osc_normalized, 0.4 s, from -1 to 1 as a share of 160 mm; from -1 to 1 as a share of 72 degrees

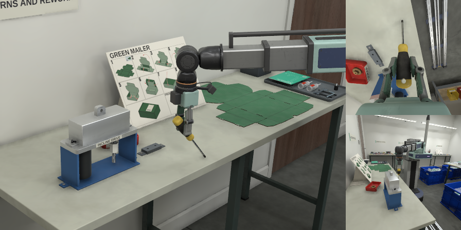R 490 -496 905, -1 0 -100, 28 96 0, 31. Camera 1678 520 1581, -69 -62 -38, -68 73 5

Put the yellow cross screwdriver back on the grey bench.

[0.220, -0.067, -0.376, 0.000, 0.000, 0.000, 0.56]
